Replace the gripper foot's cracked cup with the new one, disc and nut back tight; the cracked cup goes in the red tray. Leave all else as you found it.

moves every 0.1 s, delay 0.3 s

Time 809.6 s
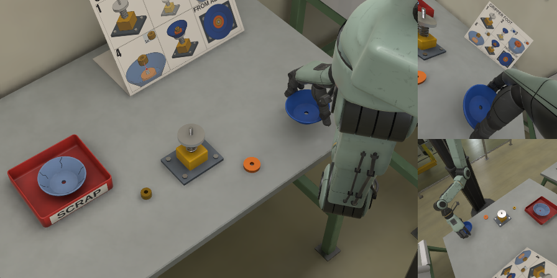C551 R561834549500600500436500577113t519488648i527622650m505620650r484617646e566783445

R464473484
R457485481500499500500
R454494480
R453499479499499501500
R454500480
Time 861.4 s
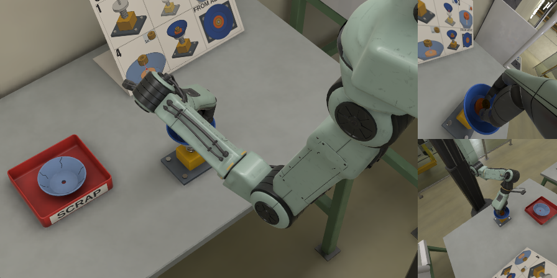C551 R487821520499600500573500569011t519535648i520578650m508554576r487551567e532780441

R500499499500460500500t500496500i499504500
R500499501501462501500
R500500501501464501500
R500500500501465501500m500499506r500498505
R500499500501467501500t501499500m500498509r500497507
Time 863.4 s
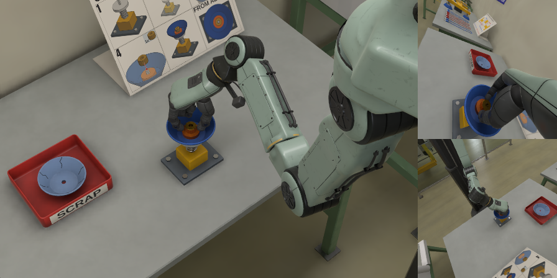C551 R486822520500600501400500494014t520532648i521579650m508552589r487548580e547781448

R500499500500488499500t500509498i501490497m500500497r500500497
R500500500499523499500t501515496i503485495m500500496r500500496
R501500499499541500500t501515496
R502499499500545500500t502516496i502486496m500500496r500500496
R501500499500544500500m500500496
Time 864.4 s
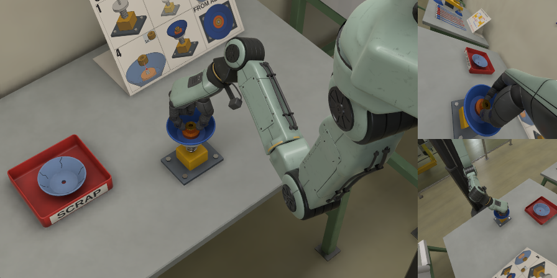C551 R486822520500600499401500517010t517535648i521575650m508552582r487548573e549783443

R500500499501532500500m500501497r500501497
R500500498500531500500
R500500498500531500500
R499500499501531499500t505514496m500501500r500502499
R499499499501531499500
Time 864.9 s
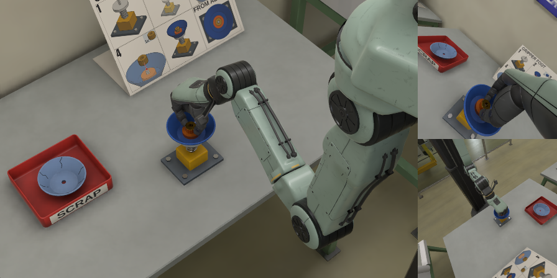C551 R486822520500600500432500573010t518535648i521575650m509553577r487550569e553786430

R499500499500531500500
R499500499500532500500
R499500499500534499500
R498499499500536499500
R498500499500538499500
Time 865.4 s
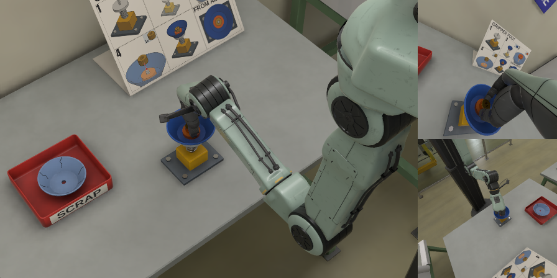C551 R486822520499600500484500599010t518535648i521576650m509554576r487552567e551786428

R498500500500541499500
R498500500500541499500t502508498i501491498
R498499500500536499500t500501500i500499500
R499499500499526499500t500499500i500501500
R499499500499513500500
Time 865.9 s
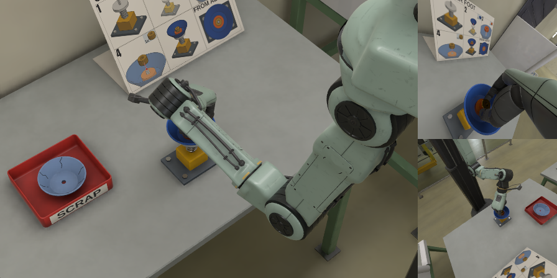C551 R487822520499600500551500586010t519535648i521576650m509554576r487552567e538783436

Rt501499500i500500499
Rt501499500i500501500
Rt500496500i499503500
Ri499503500
Rt500498500
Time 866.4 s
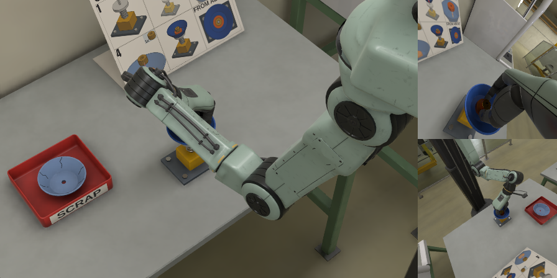C551 R486822520499600500580501559013t518534648i521579650m509554576r487552567e529779444

R500500500500493500500t501499500m500499506r500498505
R500500500500475500500i500501500m500499507r500496508
R501500500500461500500m499500507r500497509
R501499499501459500500m499502505r500499507
R501499499501460501500m500500503
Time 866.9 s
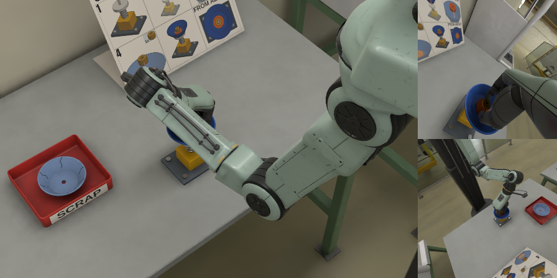C551 R486822520500600499578501563018t519530648i520582650m509554577r487551568e530779443

R500500500500462501500m500500503r500500503
R500500501501465501500
R500500501501467501500m500500502
R500500500500468501500m500500502
R501499499500468501500
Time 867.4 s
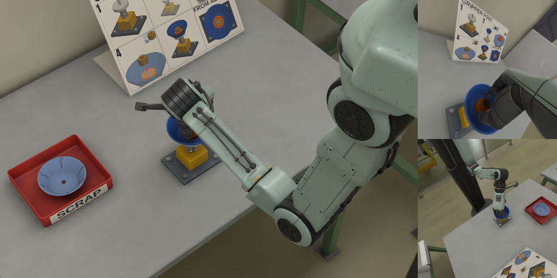C551 R486821520501600499514501599019t519530648i520583650m508554586r487549579e546785432

R501499500500469501500m500499502
R500500500500470501500
R500500501500470501500
R500500501500469501500
R500500500500469501500
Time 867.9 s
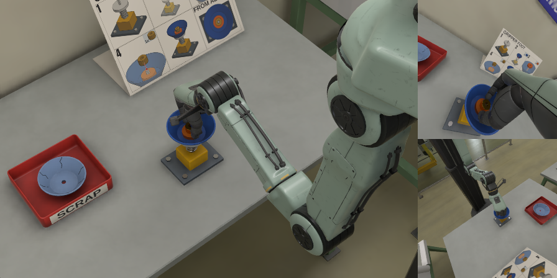C551 R486821520501600499454501589019t519530648i520583650m508553589r487548580e552786428

R500500500500468500500
R500499500499467500500
R500499501499466500500t500501500i500497500
R501500501499464500500t500504500i500495500
R501500500499463500500i500495500
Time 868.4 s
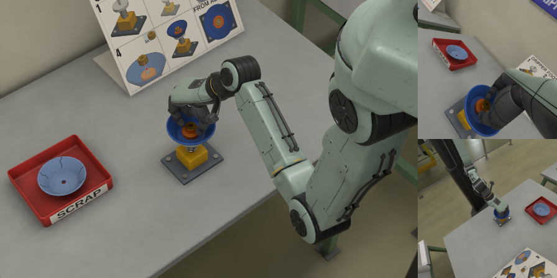C551 R486821520501600501412500547018t519530648i520583650m508552589r487548580e551785435

R500500500499462500500i501495500
R500500500499462500500t500503500i501495500
R500499500499463499500t500499500i500498500
R500499500499476499500t500507498i501491497m500500498r500500498
R500500500499509499500t501515496i503484495m500499496r500500496
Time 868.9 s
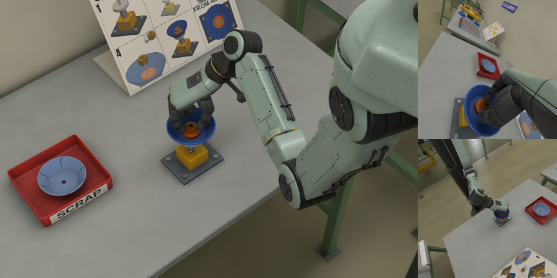C551 R486821520500600501402500480013t520533648i520578650m508552589r487548580e546780452

R500500500499535499500t501520494i503480493
R501499499500544500500i503482494m500500496r500500496
R501499499500544500500t503519495i502482494m500500496r500500497
R500499500500541500500t505519495i503481494m500500496r500500497
R500499500501538500500m500500496r500501497
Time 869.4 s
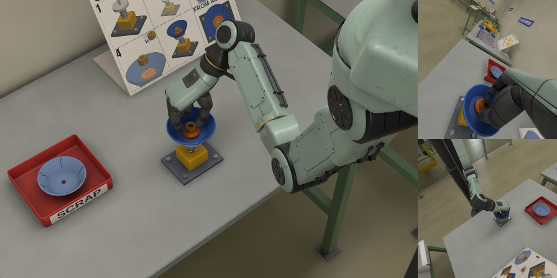C551 R486821520501600500404501470010t519534648i522575650m508552586r487548576e545779455

R500499499501536500500
R501499499501534501500m500500496r500501497
R500499499501532500500
R500499499501532500500t506518495m500501497r500501497
R500499499501532500500
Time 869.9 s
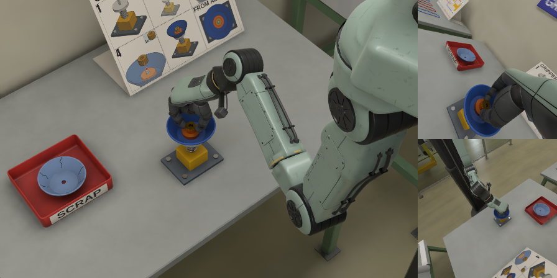C551 R486821520501600499410501544009t517535648i521575650m508552580r487549572e551785436

R500499499500531500500
R499499499500531500500m500501499r500501499
R499499499500531499500
R499499499500531499500
R499499499501532499500
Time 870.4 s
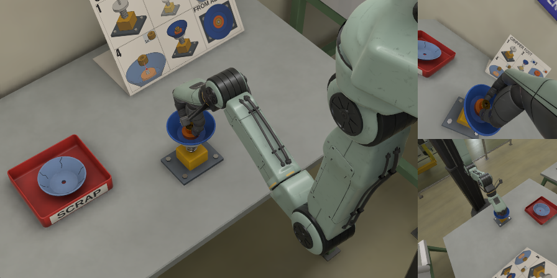C551 R486821520500600499452500587010t518535648i521576650m508553576r487550568e553786428

R499499499501534500500
R499499499500536500500
R499499499499539499500
R499499499500540499500t505515496i502485495
R498499499500536499500t501506499i500494499
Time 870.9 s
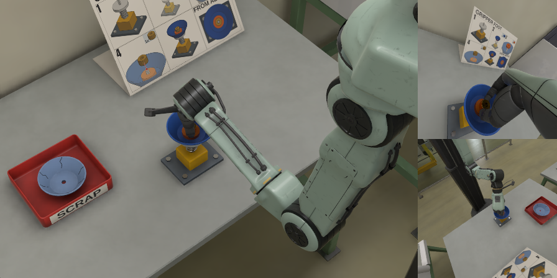C551 R487821520499600500510500599010t519535648i521576650m508554576r487551567e547785430

R498499500500528499500t499500500i500501500
R499499500500502499500t500499500
R500499500499474500500
R501499499499462500500t500499500i500500499
R501499499500461500500t500497500i500502500
